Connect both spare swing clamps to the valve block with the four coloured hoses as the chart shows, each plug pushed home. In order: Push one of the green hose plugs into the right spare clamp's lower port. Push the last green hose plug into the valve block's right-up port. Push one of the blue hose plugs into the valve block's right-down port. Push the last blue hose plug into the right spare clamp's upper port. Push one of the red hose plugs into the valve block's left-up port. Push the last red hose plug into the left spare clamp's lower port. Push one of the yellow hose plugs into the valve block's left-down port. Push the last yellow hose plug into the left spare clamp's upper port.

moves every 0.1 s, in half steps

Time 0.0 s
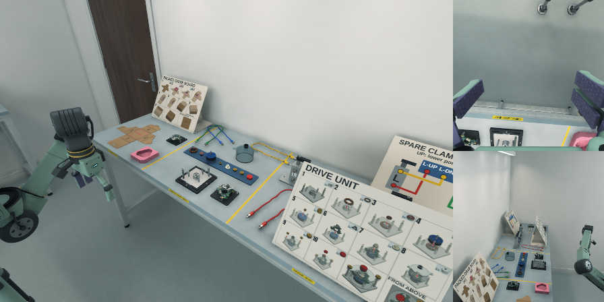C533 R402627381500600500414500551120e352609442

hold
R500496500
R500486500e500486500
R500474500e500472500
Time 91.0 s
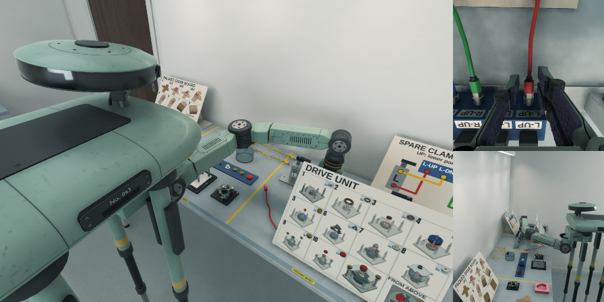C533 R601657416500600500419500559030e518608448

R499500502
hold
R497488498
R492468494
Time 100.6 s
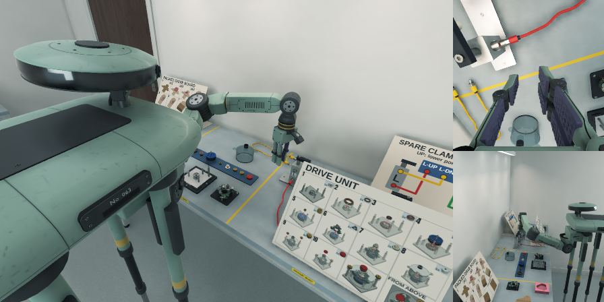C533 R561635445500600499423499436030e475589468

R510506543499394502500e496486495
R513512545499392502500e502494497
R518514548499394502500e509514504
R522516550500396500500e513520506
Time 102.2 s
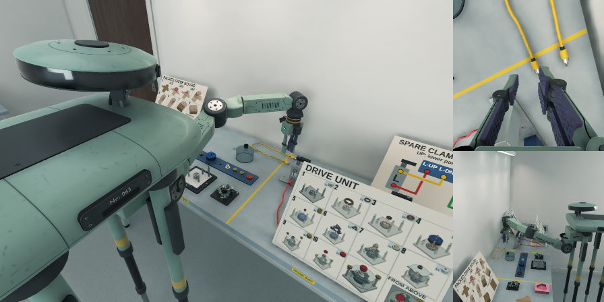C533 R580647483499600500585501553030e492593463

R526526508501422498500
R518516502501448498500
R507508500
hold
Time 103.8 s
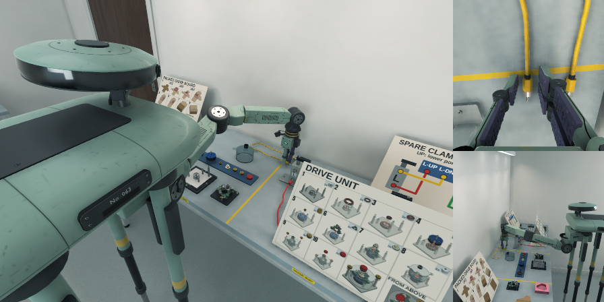C533 R581666486500600500567500575030e494601465

hold
R500500500500500500477
hold
hold
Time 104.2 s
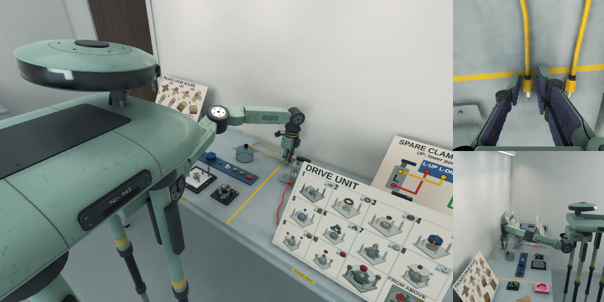C533 R581666486500600500567500575020e494601465

hold
hold
hold
hold
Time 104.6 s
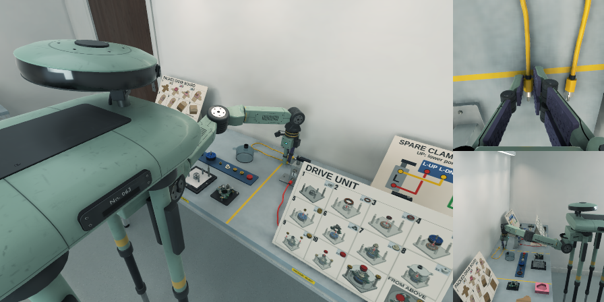C533 R581666486500600500567500575014e494601465

hold
R497480501500510500500
R496462502497522501500
R493456503496534502500
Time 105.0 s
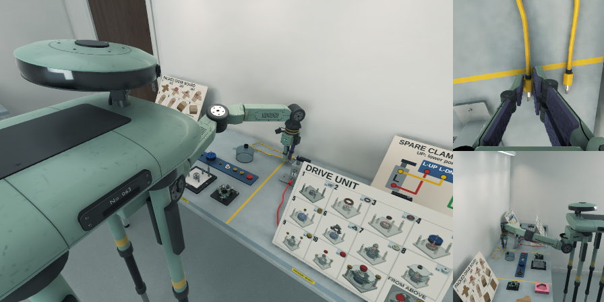C533 R581661486500600499574501568014e493600465

R493466503497542505500
R492470502497546505500
R491470503497548505500
R488458504497554505500
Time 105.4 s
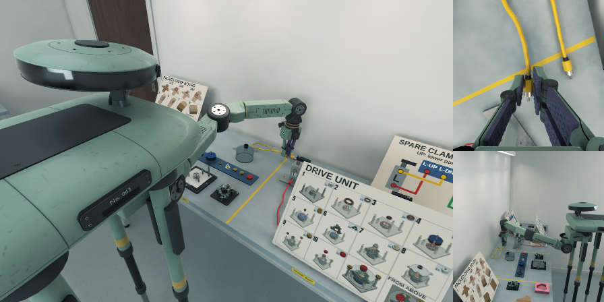C533 R579654486496600497592505540014e495598463

R488444504498562506500
R487436506499572509500
R487436506499584512500
R484438506499592512500
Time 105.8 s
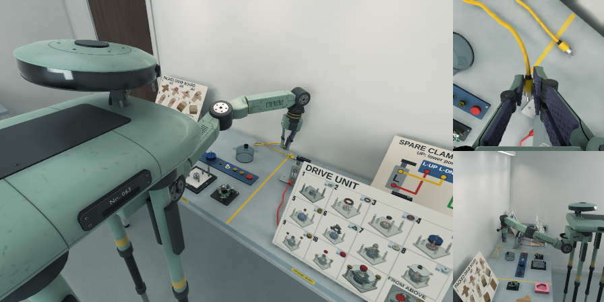C533 R576642487489599500599511487014e498594460

R484442506502594511500
R483438508502598511500
R484440506504596512500
R484438509505596511500
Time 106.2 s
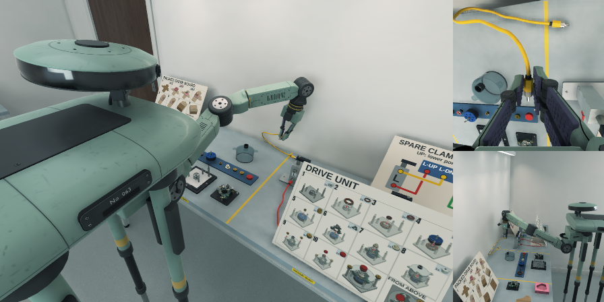C533 R573629489485598512567519429014e497589458

R487438508505594511500
R490432508505596511500
R491432506507592512500
R492426509508592513500
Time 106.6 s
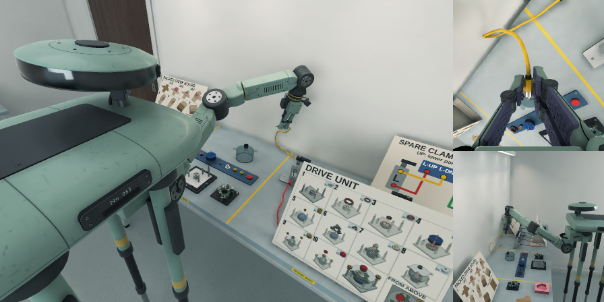C533 R571615490490596525507526404014e493581456

R496424507508590513500
R500418507511588512500
R503414507514588514500e486474488
R507410507518582517500e499484487
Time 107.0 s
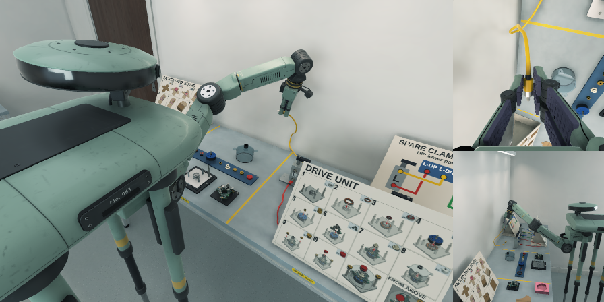C533 R571598492500593536448531420014e488575454

R512406508519578518500e509490487
R516400505525574517500e513492487
R518398505529572514500e513494487
R522392507533570512500e511494488
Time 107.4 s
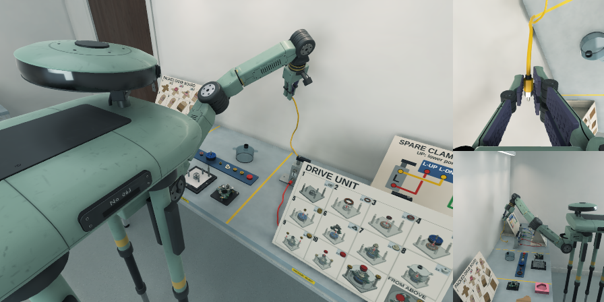C533 R574577493512586549413532464014e491573451

R524390507535566509500e508492488
R527388506538562504500e503492492
R530382505543562500500e499494494
R534378503545560494500e494494498
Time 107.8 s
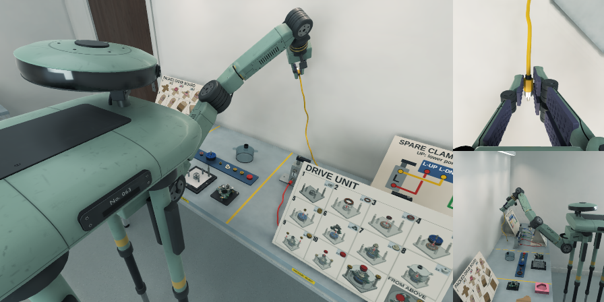C533 R579554494534572560406532514014e492571449

R532380499544558491500e489498502
R516390487542554487500e482510519
R497404472538550487500e480526534
R479422462532544488500e471528541
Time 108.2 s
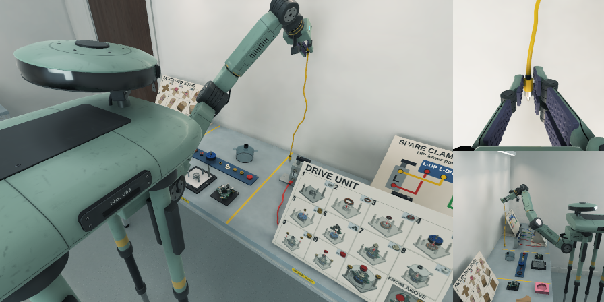C533 R581532490562552560422529555014e489572452

R470438458525538490500
R466446454525536490500
R462448449524536489500
R452458439523534491500e461522530
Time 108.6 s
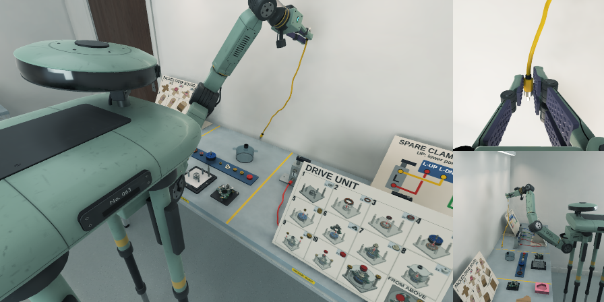C533 R574521480578537550440521577014e481576458

R441472430521532494500e463524531
R432500426517528499500e462532532
R426526427511526505500e451532535
R433550434508524510500e452538533
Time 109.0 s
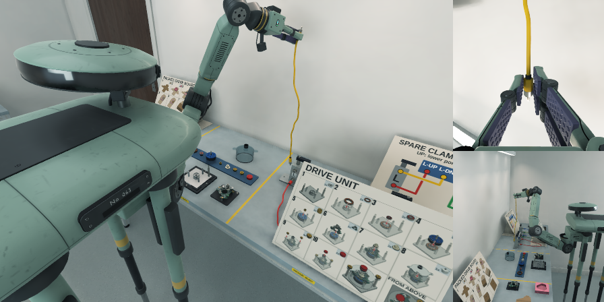C533 R560522465587531538457511589014e472582465

R445556445505522511500
R451544451506516509500
R452526454504510508500
R455522459506508506500
